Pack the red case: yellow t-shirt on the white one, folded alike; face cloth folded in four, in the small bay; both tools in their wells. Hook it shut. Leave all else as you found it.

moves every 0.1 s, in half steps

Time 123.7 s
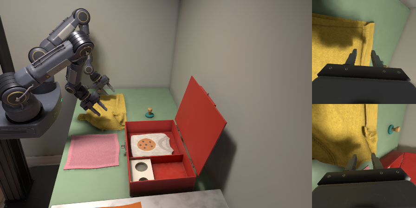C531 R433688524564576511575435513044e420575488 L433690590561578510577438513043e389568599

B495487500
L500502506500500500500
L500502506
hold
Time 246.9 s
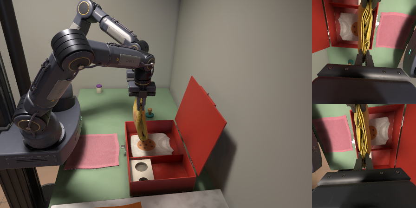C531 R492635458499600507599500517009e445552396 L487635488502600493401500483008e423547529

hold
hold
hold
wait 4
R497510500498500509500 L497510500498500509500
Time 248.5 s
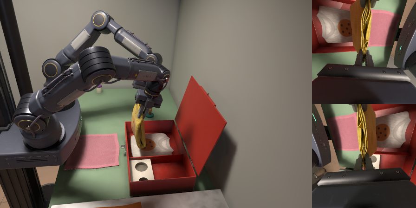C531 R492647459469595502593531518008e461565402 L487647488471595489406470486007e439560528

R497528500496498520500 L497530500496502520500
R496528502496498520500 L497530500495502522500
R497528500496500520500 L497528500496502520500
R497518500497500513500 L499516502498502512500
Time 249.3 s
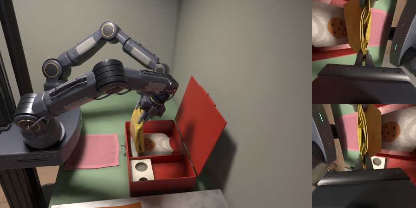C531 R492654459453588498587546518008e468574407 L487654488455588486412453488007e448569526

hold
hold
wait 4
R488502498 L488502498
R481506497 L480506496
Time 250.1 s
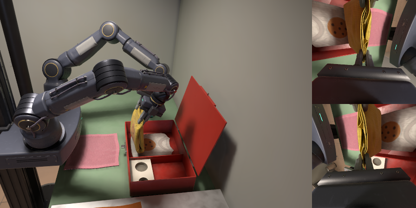C531 R491654459453588498587546518008e468574407 L486654488455588486412453488007e448569527

R477508496 L476508498
R477508496 L476508498
R477508496 L479508497
R480508496 L480510496
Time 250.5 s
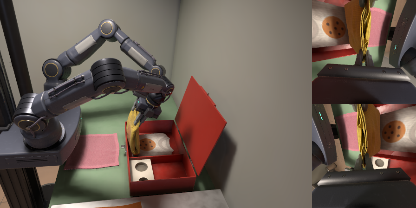C531 R487656458453588498587546518008e467572405 L482656488455588486412453488007e446567527

R486510498 L486512498
R493514499 L493512499
R496514499 L496514502
R498514499 L499514502
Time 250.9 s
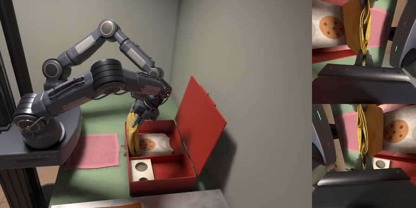C531 R485659457453588498587546518008e467573404 L480659487455588486412453488007e446568528

R504510501500500503500 L504512501
R513508503 L513508503500500503500
R517506504 L517506504
R517508504499500502500 L517508504
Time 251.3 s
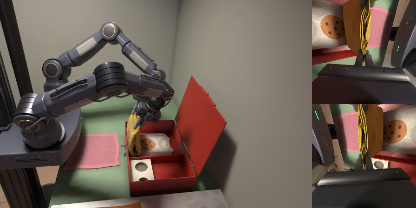C531 R488662458452588498586548518008e469576406 L483662488454588486413452488007e449571527

R516506503 L517506504
R517508501499500502500 L517508504499500502500
R519508503 L517508504
R517510504 L517510504
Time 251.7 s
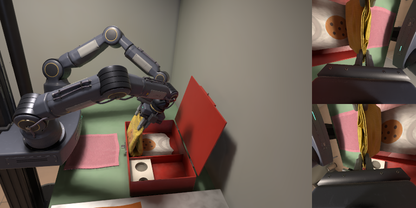C531 R492664459451587498586548518008e471579408 L487664489453587485413452488007e451575526

R517512504 L517510504502500501500
R519512503500500503500 L516512503
R519510503 L519512503
R517510504 L517512504499500502500
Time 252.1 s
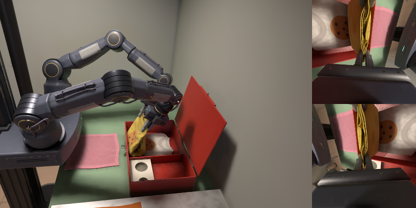C531 R497666459450587498585549518008e474584411 L491666489453587486414451488007e454580525

R517510504 L517512504
R516510503499498502500 L516510503
R510506501 L510506503
hold
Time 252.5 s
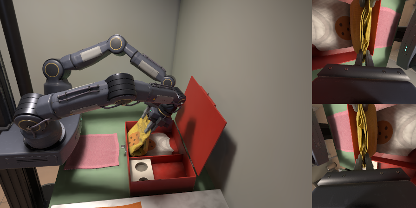C531 R500669460450586497585550518008e475587413 L495669490452586485414450488007e456584524

L497498500
hold
hold
R497500500
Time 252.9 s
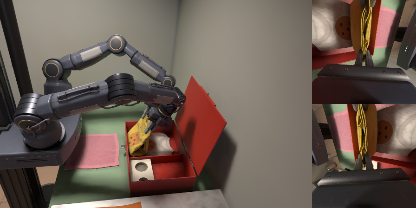C531 R500669460450586497585550518008e475587413 L495669490452587485414450488007e456584524

hold
R497500500
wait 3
R500500500 L499500502
R507506501 L507506501
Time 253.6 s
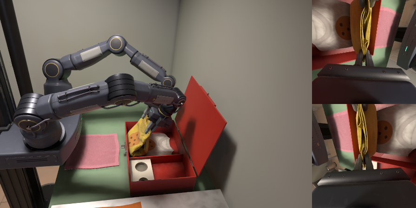C531 R500669460450586497585550518008e476588414 L495669490452587485414450488007e456584524

R514512502501500498500 L516512503
R519516503 L520516504501500498500
R520516504500502497500 L519516506
R520514504 L520516504500500497500
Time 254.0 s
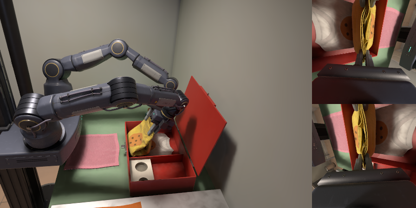C531 R505672461451587498585549518008e477592416 L499672491453587486414451488007e459589522

R520516504500500497500 L520516504500500497500
R520516504 L520516504500500497500
R519516506500500497500 L519516506501500496500
R517516504501500496500 L519518506501500496500
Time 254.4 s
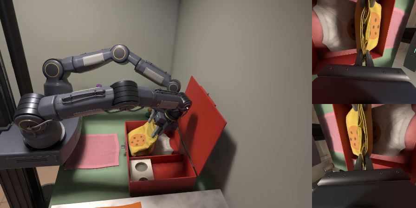C531 R510676462452588498586547518008e478596419 L504676492455588486412453488007e461595520

R517518504500500494500 L517520504501500496500
R519520503501502493500 L516520503501500493500
R517520501 L516520503501500493500
R517520501501500493500 L517518504501500493500
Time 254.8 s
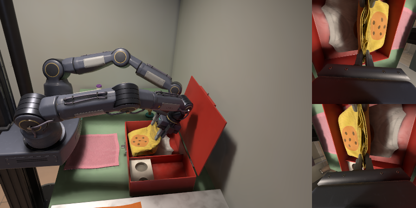C531 R514681462456590499588543518008e479600421 L509680492459590486411457488007e462599519

R516520503501500493500 L517520504501500493500
R516522503501500493500 L516522503501500493500
R514522502502502491500 L515522505502500491500
R513524503502502491500 L513524503502498491500
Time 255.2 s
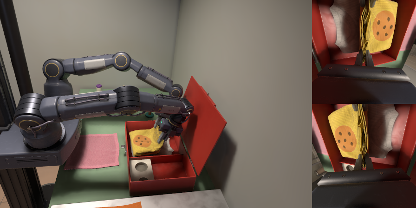C531 R517685463460592500590539519008e479603422 L512685493463592487409461487007e463603518

R512522502502500491500 L512522502502498491500
R507514501500500494500 L507512501501500493500
L500502500
hold
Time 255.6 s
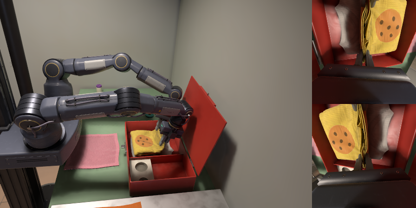C531 R520689463465594500592534518008e480604423 L515689493468594488407466486007e463604518

hold
hold
hold
hold
R497496500
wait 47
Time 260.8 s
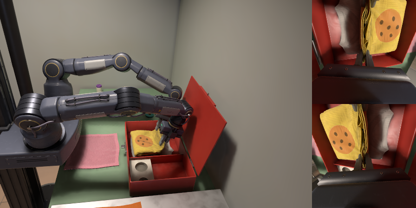C531 R520689463465594500592534518008e480604422 L515689493468594488407466486007e463604518

R503504500501500496500 L502504501501500496500
R506508500502500491500 L506508502501500493500
R506510500502502491500 L506510502502500491500
R506508502501502490511 L506508502502498491512
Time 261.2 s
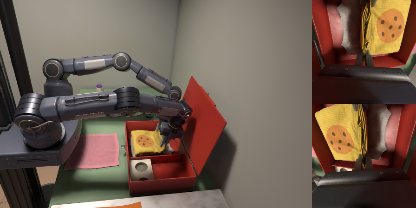C531 R521690463469595502594530518009e480603421 L516690494472595488406470486008e463603518

R510504503502500488500 L509504502502498488500
R513500503503500487519 L513500503502500486520
R512498502502502488500 L512498502502500488500
R509496502501502490518 L510496503502500491521
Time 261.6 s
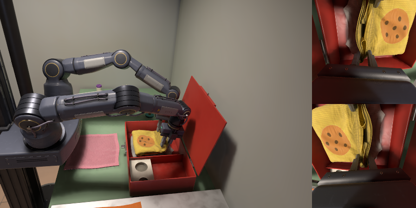C531 R524691464477597503596522518028e479601420 L519691494480597489404478485027e462600519

R509496502501500493500 L509496502501500493500
R507496501501500493500 L507496501501500493500
R504496501 L504496501501500496497
R502494501 L502494501
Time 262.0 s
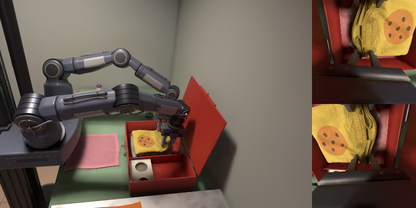C531 R526691464482598504597517518034e479600420 L521691494484598490403483485035e462598519

L502496501500500500496
L499498502500500500509
L497498500
hold
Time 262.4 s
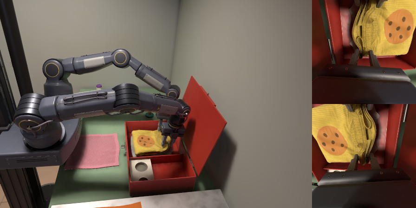C531 R526690464482598504597517518034e479600420 L521690495484598490403483485031e462599519

hold
hold
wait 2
R504494501501500493500e501500493 L504494501501498493500
R512488502503500487500 L510490503502498486500
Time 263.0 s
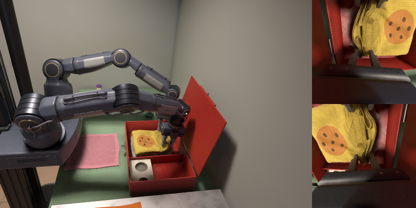C531 R527690465483599504597516518034e479599419 L522690495486599491403484484034e462598519

R514486502503502484500 L513486503501500483500
R513488503503502484500 L512488502503500484500
R513490503503500484500 L513490503503498484500
R513492500503500484500 L513490503503498484500
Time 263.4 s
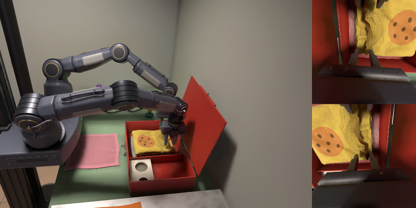C531 R530688465495600507598504517034e478595417 L525688495498600492401497483034e460592520

R514492502501502483500 L513490503503498484500
R512492502503502484500 L512492502503500484500
R506494502 L507494501
R500496500500500497500 L500496500500500497500
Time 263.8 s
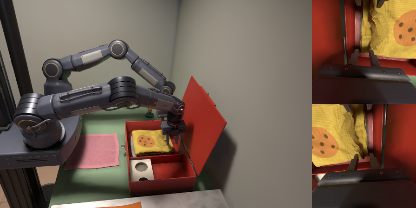C531 R533686465505600508598493517034e477591415 L528686496508600494402507483034e458588520

hold
hold
hold
R500500500501500496494 L500500500501500496494
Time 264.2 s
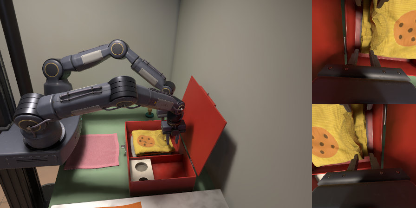C531 R533686465505600508598493517034e477591416 L528686496508600494402507483034e458588520

R503500503502500494488 L503502503502498494488
R504500501501500493500 L503502503501498493500
R504500501501502493484 L503502503501500493484
R504502501501502493500 L504500501501500493500
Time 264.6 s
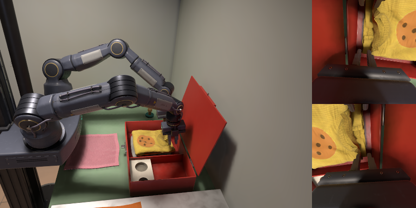C531 R534687466510599509598488516018e476590415 L529687496513599495402512482018e458587520

R504504501501500493496 L506502500501500493496
R504504501501500493500 L507504501501500493500
R506502502501500493500 L504504501502500494500
R504500501501500496500 L502502501501500496500
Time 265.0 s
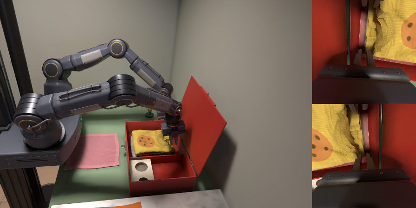C531 R536688466515598509597483516014e476589416 L531688496517598496403517482014e458586519

hold
hold
hold
R490484499499500504500 L490484499499500504500
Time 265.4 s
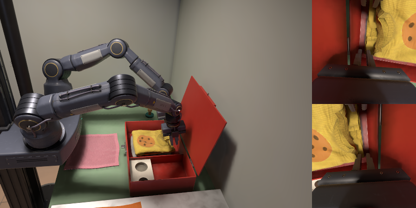C531 R536688466516598510597483516014e476590415 L531688496519598496403518482014e458586519

R484468497499500507500 L484468497499500507500
R483460499498500509500 L484460497498500509500
R480462496498500509500 L481460497498500509500
R471466494499498510500 L470466498499502510500
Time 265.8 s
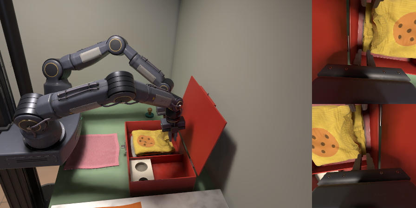C531 R533682466511599509598488516014e475586414 L528682496513599495402512482014e456582520

R459470489499498510500 L457470498499502510500
R454472487498500509500 L453472497498500509500
R454472487498500509500 L452472498498500509500
R454472487498500509500 L452472498499500510500
